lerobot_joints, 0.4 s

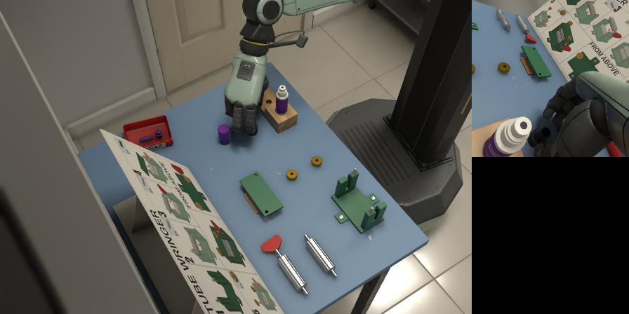R joints -6 13 84 25 -69 -43, 617 149 52, -1 0 -100, 70 71 0, 41, tips 20 27 148, 30 87 150, 8 87 150, -13 49 80. Torso joints 832. Base. Camera 900 868 1036, -17 -53 -83, -93 37 -4
{"j1.pos": -5.8, "j2.pos": 12.7, "j3.pos": 84.4, "j4.pos": 24.6, "j5.pos": -69.1, "j6.pos": -42.9, "grip.pos": 36, "thumb_x.pos": 19.6, "thumb_y.pos": 26.6, "thumb_z.pos": 148.4, "index_x.pos": 30.5, "index_y.pos": 86.5, "index_z.pos": 149.6, "middle_x.pos": 7.8, "middle_y.pos": 86.9, "middle_z.pos": 149.6, "ring_x.pos": -13.4, "ring_y.pos": 48.8, "ring_z.pos": 79.7, "t1.pos": 831.5, "forward.pos": 0.0, "left.pos": 0.0, "turn_left.pos": 0.0}

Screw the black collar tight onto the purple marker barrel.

{"j1.pos": -5.9, "j2.pos": 12.5, "j3.pos": 79.6, "j4.pos": 25.4, "j5.pos": -64.5, "j6.pos": -45.0, "grip.pos": 34, "thumb_x.pos": 19.6, "thumb_y.pos": 27.0, "thumb_z.pos": 148.9, "index_x.pos": 30.5, "index_y.pos": 85.4, "index_z.pos": 149.6, "middle_x.pos": 7.8, "middle_y.pos": 84.9, "middle_z.pos": 149.6, "ring_x.pos": -13.4, "ring_y.pos": 47.8, "ring_z.pos": 79.7, "t1.pos": 831.6, "forward.pos": 0.0, "left.pos": 0.0, "turn_left.pos": 0.0}
